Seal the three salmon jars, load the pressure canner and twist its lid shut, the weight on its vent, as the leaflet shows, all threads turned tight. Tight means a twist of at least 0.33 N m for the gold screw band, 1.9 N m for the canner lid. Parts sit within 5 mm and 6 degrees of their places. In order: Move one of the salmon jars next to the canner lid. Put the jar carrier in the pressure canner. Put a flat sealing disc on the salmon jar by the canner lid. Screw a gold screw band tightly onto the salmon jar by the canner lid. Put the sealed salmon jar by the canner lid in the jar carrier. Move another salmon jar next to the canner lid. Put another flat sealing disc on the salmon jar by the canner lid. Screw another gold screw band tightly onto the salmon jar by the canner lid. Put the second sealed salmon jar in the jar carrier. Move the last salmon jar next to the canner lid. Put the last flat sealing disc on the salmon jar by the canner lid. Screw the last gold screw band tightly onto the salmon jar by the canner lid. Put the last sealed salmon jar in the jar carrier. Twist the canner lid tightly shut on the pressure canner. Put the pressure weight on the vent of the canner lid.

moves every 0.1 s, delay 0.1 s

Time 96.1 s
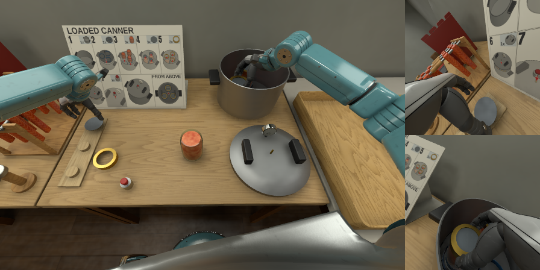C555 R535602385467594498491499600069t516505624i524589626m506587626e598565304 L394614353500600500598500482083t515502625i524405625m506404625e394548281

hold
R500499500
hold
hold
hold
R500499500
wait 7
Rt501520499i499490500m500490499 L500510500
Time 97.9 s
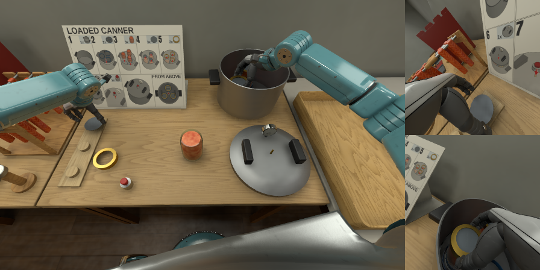C555 R535602385467594498491499600071t515503624i524589626m506588626e598565304 L394620353500600500598500482083t515502625i524405625m506404625e396551282

Rt500499500i500502500m500502500 L500509500
Rt500496500i500506500m500506500 L500505500
Rt500494500i500506500m500507500 L500502500
Ri500504500
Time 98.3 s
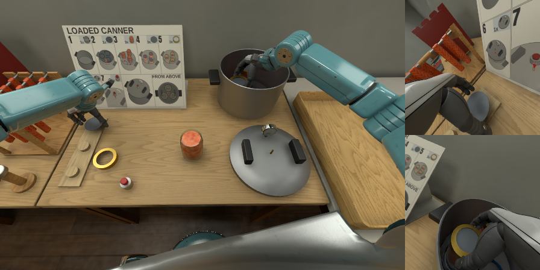C555 R535602384467594498491499600076t515501624i524593626m506591626e598565304 L394624353500600500598500482083t515502625i524405625m506404625e397553282

Rt500498500
hold
Lt500495500i500506500m500505500
Lt500490500i500511500m500511500
Lt500489500i500511500m500512500
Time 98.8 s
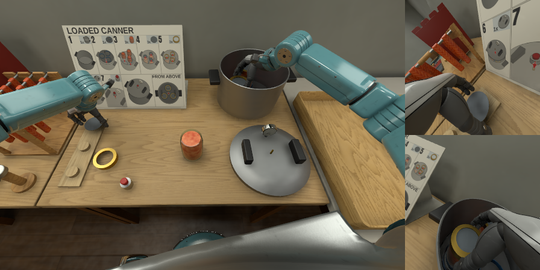C555 R535602384467594498491499600085t515496624i524597626m506597626e598565304 L394624353500600500598500482082t516502625i524406625m506405625e397553282

Lt500499500i500501500m500501500
Lt500497500i500501500m500501500
Lt500497500i500502500m500501500
hold
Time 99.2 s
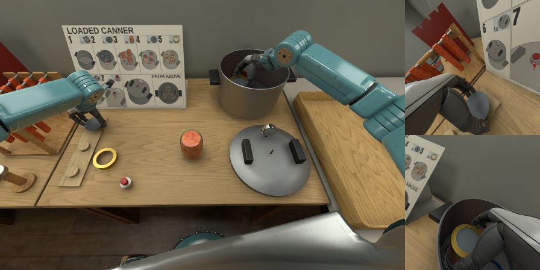C555 R535602384467594498491499600085t515496624i524597626m506597626e598565304 L394624353500600500598500482066t516494625i524414625m506413625e397553282

hold
Lt500497500
hold
Lm500502500
R500499500 L500499500
R500495500 L501496500
R500488500 L502492499
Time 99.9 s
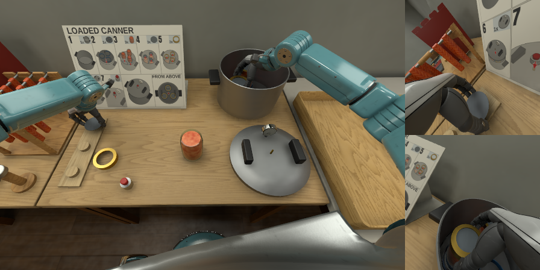C555 R535602384467594498491499600085t515496624i524597626m506597626e598565304 L394624353500600500598500482063t516492625i524415625m506414626e397553282

R500480499 L507488498500502500500
R499474498500501501500 L514486496500503500500
R496471493500502504500 L522486494500505500500
R494470487499503506500 L528486492500507500500e497490500
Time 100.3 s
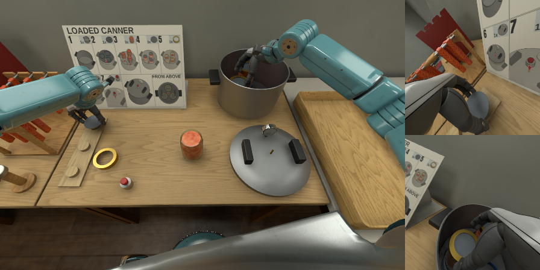C555 R535594384466594498491499600085t515496624i524597626m506597626e599562305 L397619352500600500598500480063t516492625i524415625m506414626e395551281

R492475479499504508500 L533487490499509500500
R490481474499505509500 L536489489499510500500
R487488470499505510500 L539491488500510500500
R486493469500505510500 L540491488500510500500
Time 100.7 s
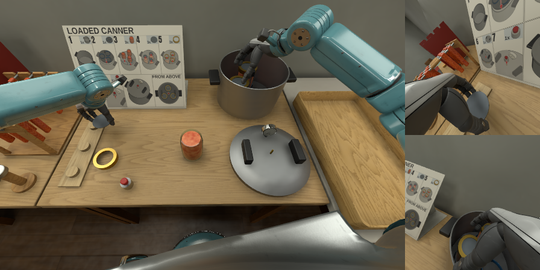C555 R531583376456590500497499600085t515496624i524597626m506597626e603561302 L410614348500600500595500468063t516492625i524415625m506414626e394548281

R486498468500505509500 L539491488499510500500e506494506
R486501467500505509500 L539491489500510500500e508494507
R485505468500505509500 L539491489500510499500e510496507
R486509468500505510500 L539491489499510499500e512497508
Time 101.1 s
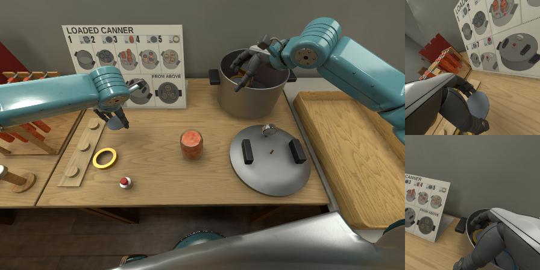C555 R524581362444583504505499600085t515496624i524597626m506597626e608563296 L427610343499600500589501454063t516492625i524415625m506414626e397546283

R487514469500505510500 L540491488499510500500e514497509
R487517471500505509500 L540491488500511500500e515497510
R487519472501505509500 L539491489500511500500e516497510
R487521472501505509500 L538491489500510500500e518497510
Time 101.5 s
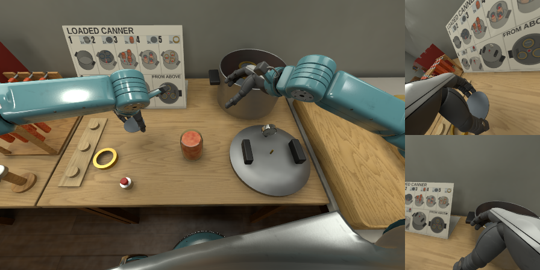C555 R518586350434574509513499599085t515496624i524597626m506597626e611569290 L444606338500600500581500441063t516492625i524415625m506414626e402545287

R489523474501505509500 L540491489500510500500e520497510
R489525475502505509500 L540491488499510500500e521497510
R489526476502505509500 L539491488499510499500e522497509
R489526476502504509500 L538491489500510499500e524495509
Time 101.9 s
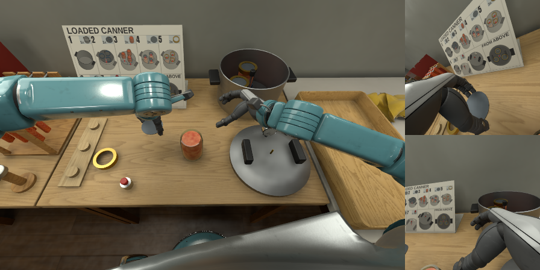C555 R513595339425565516521499598085t515496624i524597626m506597626e611578281 L461602333499600500571500429063t516492625i524415625m506414626e411543291

R490526475502504508500 L537491489500510500500e523497508
R490526476502505508500 L535492490500509500500e523498507
R490524478502505508500e489523468 L531493491500508500500e521497506
R491523479502504507500e489519469 L527494492500507500500e519490505
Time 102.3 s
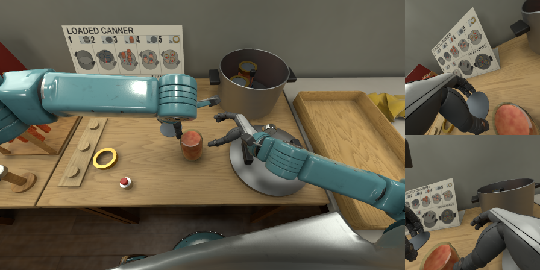C555 R508606328419554523527500596085t515496624i524597626m506597626e608590268 L476599328500600500560500420063t516492625i524415625m506414626e420542295

R492519482502503506500 L523495493500506499500e517486504
R494516486502503505500 L520496494500505499500e515488503
R495512490501502503500 L515497495500504500500
R497508493501502502500 L511497497500503500500
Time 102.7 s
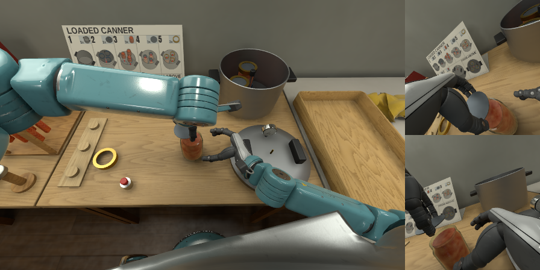C555 R504614321416545529532500595085t515496624i524597626m506597626e603597255 L487596325500600500552500415063t516492625i524415625m506414626e428537297

L506498499
R499501499
hold
hold
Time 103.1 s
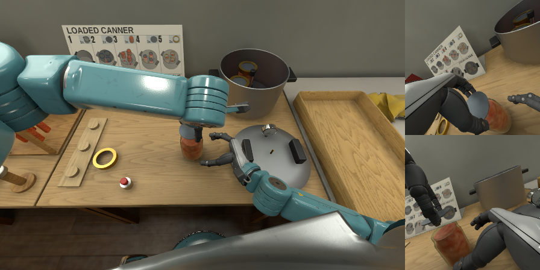C555 R504616319415544531534500594085t515496624i524597626m506597626e602598252 L490595324500600500550500413063t516492625i524415625m506414626e430537297

hold
R492504503t501495500i500506500m500506500 L500506499
R484509506t501492499m500509500 L500513499
R480511508i500505500 L499515499
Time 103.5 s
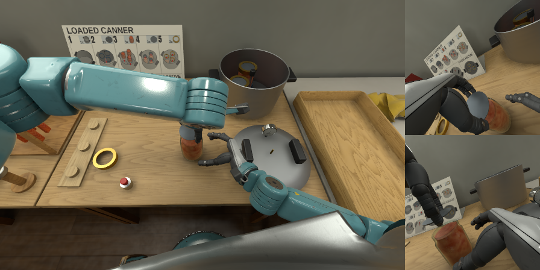C555 R501617320416544531534500594092t515494624i524601626m506600626e600599252 L490597324500600500550500413063t516492625i524415625m506414626e430537297

R480510508t500497499i500503499 L499514500
R482509506 L500512500
R485508505e486506507 L501510500
R488506504e490503506 L500508500
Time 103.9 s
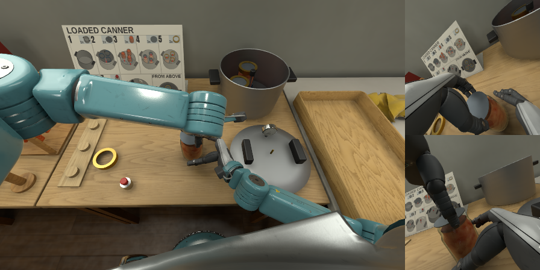C555 R493621323416544531534499594096t515489623i524603625m506605626e591605253 L490603324500600500550500413063t516492625i524415625m506414626e431541297

R492504504e492503504 L500507500
R496503502e495502501
hold
hold
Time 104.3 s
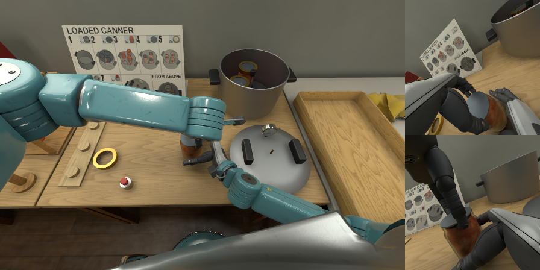C555 R490623324416544531534500594096t515489623i524603625m506605626e588606255 L490605324500600500550500413063t516492625i524415625m506414626e431543297

hold
Rt500510501i500495500m500495499 Lt500499500m500501500
Rt500515501i500490500m500490499 Lt500501500i500501500m500501500
Rt500515501i500490500m500489500 L500499499i500499500m500499500
Rt500512500m500487500 L500498499t500502500i500498500m500498500
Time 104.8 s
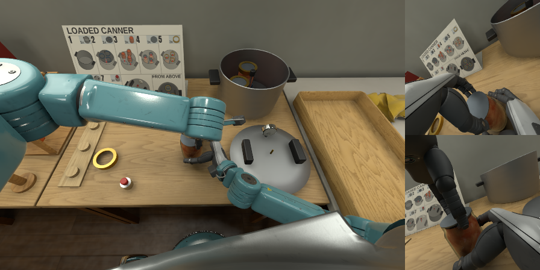C555 R490623324416544531534500594082t515500624i524595627m506599625e588606255 L490605324500600500550500413064t516493625i524414625m506414626e431543297

Rt500513500i500494499m500487500 L500493500t500503500i500497500m500497500
Rt500499500i500490500m500488500 L497488500i500497500m500497500
Ri500489500m500501500 L483490498t500509500i500491500m500491500
Rt500508500i500501500m500499500 L466495497t500511500i500489500m500489500
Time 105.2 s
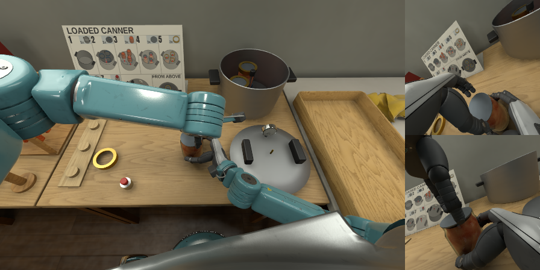C555 R490623324416544531534499594070t515503624i524587626m506588625e588606255 L489602324500600500550500413070t515495625i524411625m506411626e430541297

Rt501522499i499500500m500497499 L454501497e457494490
R499500499t501531497i499495500m500489499 L450505496i499496500e454494486
Ri499490500m500487499 L449508495
Ri499488500m500485498 L449509496
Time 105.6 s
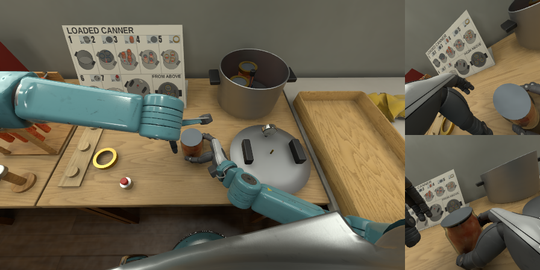C555 R490623324416544531534500594068t515508624i524590625m506591625e588606255 L469602322501600500550500413091t515506625i524400625m506401626e413539293

L449510496
L449509495e457498471
L449509495e459496468
L449509496e462497465
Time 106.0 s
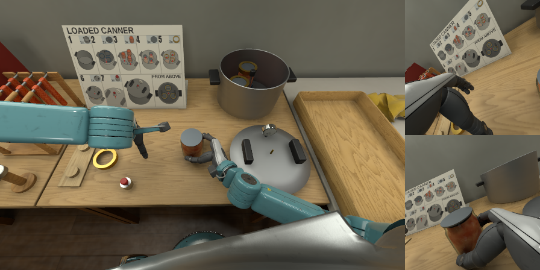C555 R490623324416544531534500594067t515508624i524589625m507591625e588606255 L448606320500600500550500413091t515506625i524400626m506400626e394539282

L449510496e464500462
L450511495e468501461
L453513495e474503463
L459514497e480503468
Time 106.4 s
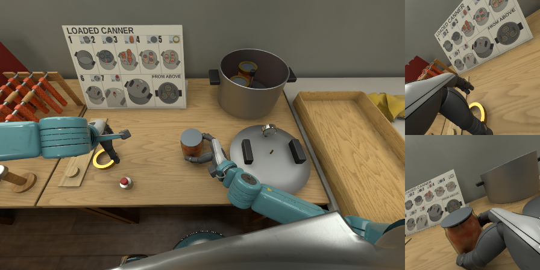C555 R490623324416544531534500594067t515508624i524589625m507591625e588606255 L424612318500600500550500413091t515506625i524400626m506400626e376539262

L472515498
L484514499
L494509499
L498503500
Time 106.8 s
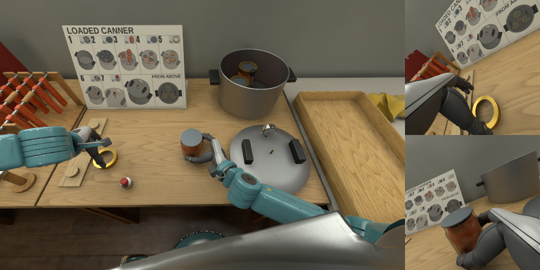C555 R490623324416544531534500594067t515508624i524589625m507591625e588606255 L415617318500600500550500413091t515506625i524400626m506400626e372541256

hold
hold
hold
L501510500
L501519500
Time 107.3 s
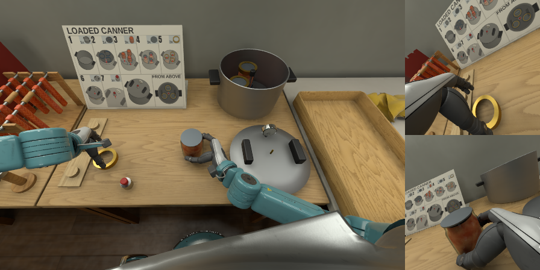C555 R490623324416544531534500594067t515508624i524589625m507591625e588606255 L415618318500600500550500413091t515506625i524400626m506400626e372541256

L500520500
L500516500
L500512499
L500509500
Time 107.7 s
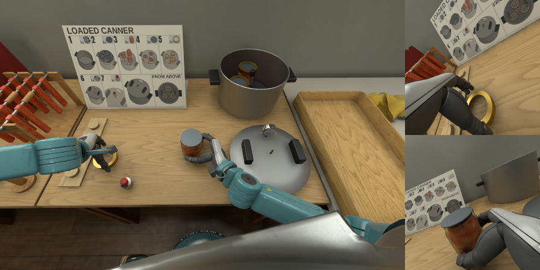C555 R490623324416544531534500594067t515508624i524589625m507591625e588606255 L415625318500600500550500413091t515506625i524400626m506400626e373545257

L500506500
hold
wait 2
Rt502531495i499485500m499483498 Lt500495500i500505500m500505500
Rt502533495m499482498 Lt500490500i500511500m500510500
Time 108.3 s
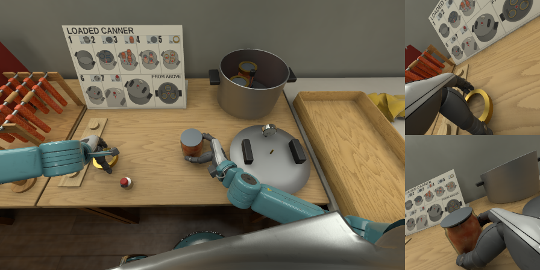C555 R490623324416544531534500594067t515508624i524589625m507591625e588606255 L415627318500600500550500413091t515506625i524400626m506400626e374547258

Ri499484500 Lt500489500i500511500m500511500
Rt502533494 Lt500490500i500509500m500510500
Lt500498500i500501500m500501500
Lt500486500i500505500m500505499
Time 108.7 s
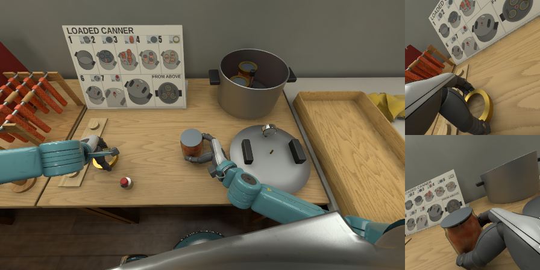C555 R490623324416544531534499594067t515508624i524589626m506590625e588606255 L415627318500600500550500413071t516497625i524411626m506411626e374547258

Lt501473498i499511500m500511498
Lt501468497i499514500m500514498
Lt502468496i499517499m500517497
Lt502468496i499518499m500518497
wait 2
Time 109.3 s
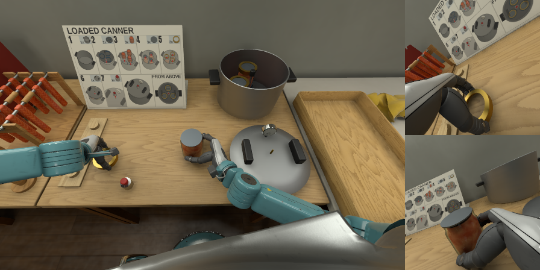C555 R490623324416544531534499594067t515508624i524589626m506590625e588606255 L415627318500600500550500413068t516495625i524412625m506411625e374547258

L507486501500499500500e502492505
L516473502500498500500e505487511
L531470503500495500500e514489524
L544473504499492500500e524493537
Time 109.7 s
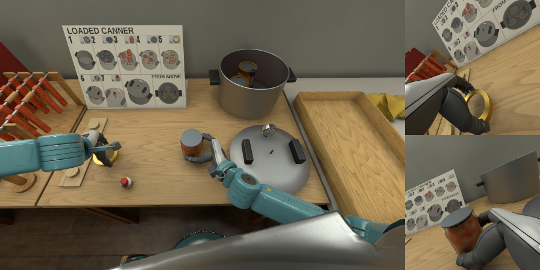C555 R490623324416544531534499594067t515508624i524589626m506590625e588606255 L420620318500600500552500415068t516495625i524412625m506411625e375544260

L551474505499491500500e534496544
L552476505500491501500e539497543
L552477505500491500500e544497540
L553477505500491500500e547497537
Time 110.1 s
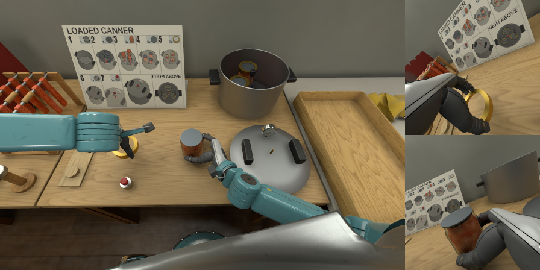C555 R490623324416544531534499594067t515508624i524589626m506590625e588606255 L441609320500600500563500422068t516495625i524412625m506411625e388542277

L553477505500491500500e551490534
L553479506500491500500e556477530
L554483506500491500500e560476525
L555488505500492500500e562484519
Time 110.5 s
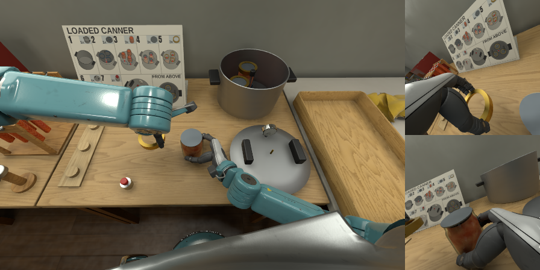C555 R490623324416544531534499594067t515508624i524589626m506590625e588606255 L464600322500600500573500432068t516495625i524412626m506411625e410537291

L553494505500492500500e558497513
L549497505500493499500e549513507
L537500504500495499500e536516503
L524501502500497500500
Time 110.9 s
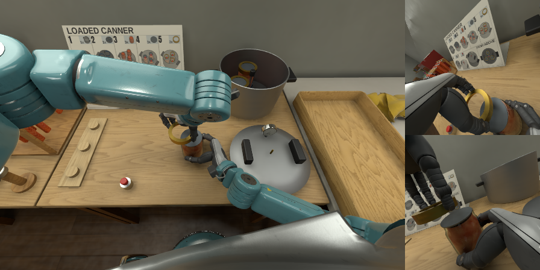C555 R490623324416544531534499594067t515508624i524589626m506590625e587606255 L485598324500600500580500440068t516495625i524412626m506411625e434535297

L512500501500498500500
hold
hold
hold
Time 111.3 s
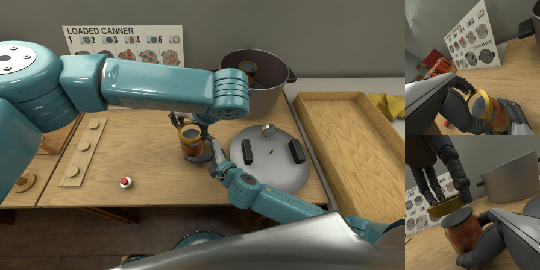C555 R490623324416544531534499594067t515508624i524589626m506590625e588606255 L490598325500600499582500442068t516495625i524412626m506411625e441538297

hold
L500501501
L500503501
L500505500
L500505500
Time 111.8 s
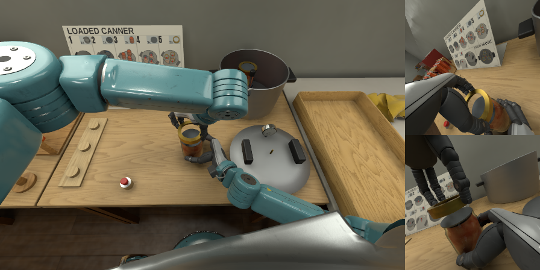C555 R490623324416544531534499594067t515508624i524589626m506590625e588606255 L490598325500600500582500442068t516495625i524412625m506411625e441538297

L500505500e500509500
L501506500e499513500
L500506500e499512500
L500506500
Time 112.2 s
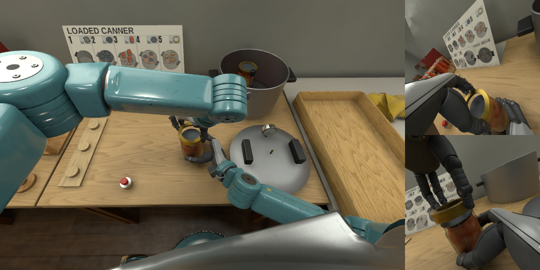C555 R490623324416544531534499594067t515508624i524589626m506590625e588606255 L490600325500600500582500442068t516495625i524412625m506411625e441541297

L500505500
L501504500
L501503501
L500504501
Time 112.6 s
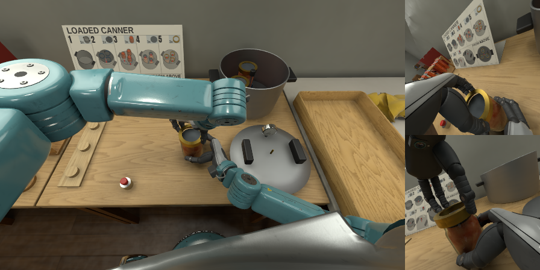C555 R490623324416544531534499594067t515508624i524589626m506590625e588606255 L490602325500600500582500442068t516495625i524412625m506411625e441543297

L500504501
L500505500
L500504500
hold
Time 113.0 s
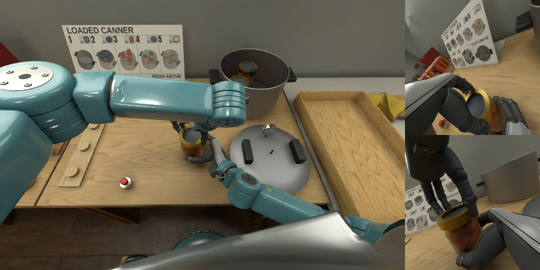C555 R490623324416544531534499594067t515508624i524589626m506590625e588606255 L490604325500600500582500442068t516495625i524412625m506411625e441544297

hold
L501502500500512500500e490507499
L501502500500526500500
L500503500500539500500e469501498
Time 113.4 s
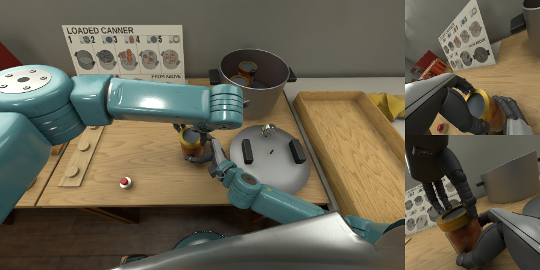C555 R490623324416544531534499594067t515508624i524589626m506590625e588606255 L490604325500600500575500433068t516495625i524412625m506411625e440545297

L501503500500547500500
L501502499500550500500
L500502499500551500500
L500502499500552500500
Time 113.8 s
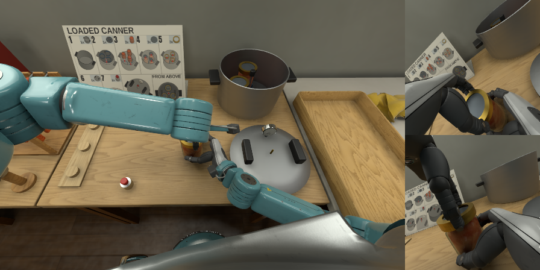C555 R490623324416544531534499594067t515508624i524589626m506590625e588606255 L490605325500600500518500402068t516495625i524412625m506411625e425543296

L500502499500552500500
L500502499500552500500
L500502499499551500500e475485489
L500502499499545499500
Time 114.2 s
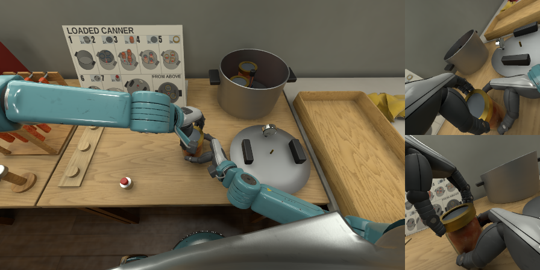C555 R490623324416544531534499594067t515508624i524589626m506590625e588606255 L490605325499600500446499416068t516495625i524412625m506411625e409540291

L500502500500538499500
L500502500500534499500
L500502500500533500500
L500502500500533500500e503517502
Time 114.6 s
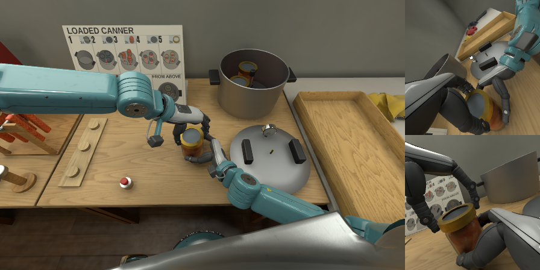C555 R490623324416544531534499594067t515508624i524589626m506590625e588606255 L490605324500600500410500457068t516495625i524412625m506412625e405534289

L500501500500534500500e503537501
L500502500500540500500
L500502500500547500500
L500502500499551500500
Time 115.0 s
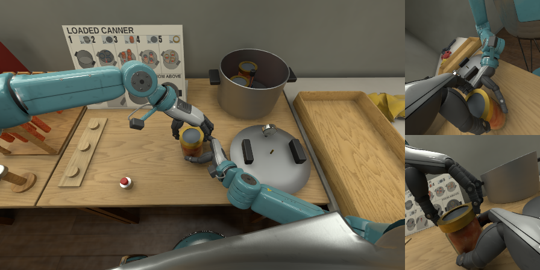C555 R490623324416544531534499594067t515508624i524589626m506590625e588606255 L490605325499600501400499509068t517495625i524412625m506412625e407545290

L500502500499551500500
L500501500500544499500
L500501500500535499500
L500501500500521500500t501467495i498516499m500516498
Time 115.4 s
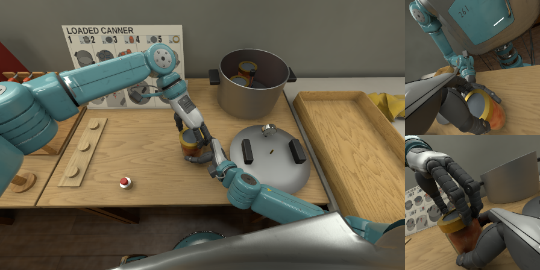C555 R490623324416544531534499594067t515508624i524589626m506590625e587606255 L490605325501600500428500569068t517495625i524412625m506412625e423550294

Rt501533494
hold
L499501500500501500500
Lt500469496
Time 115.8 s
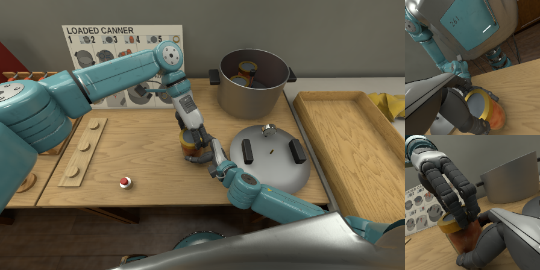C555 R490623324416544531534499594067t515508624i524589626m506590625e588606255 L490605325500600500437500578068t517495625i523412625m506412625e429550296

Lt500470496i498515499m501515498
Lt500483499i499508500m501508499
L500501500500499500500t500498500i500501500m500501500
Lt501500500i500499500m500499500
